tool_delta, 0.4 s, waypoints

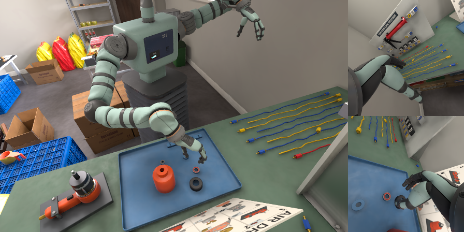R 20 511 374, 0 100 0, 91 0 -41, 38, tips 13 14 104, 20 65 105, 5 64 105. L 310 247 813, 0 100 0, -68 0 74, 81, tips 13 10 103, 18 -89 104, 3 -90 105. Base. Camera 609, -6 64 77, 100 10 0

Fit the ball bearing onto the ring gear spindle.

R502501560499500498501t500499501i500500500m500500500 L500500500 B500500500
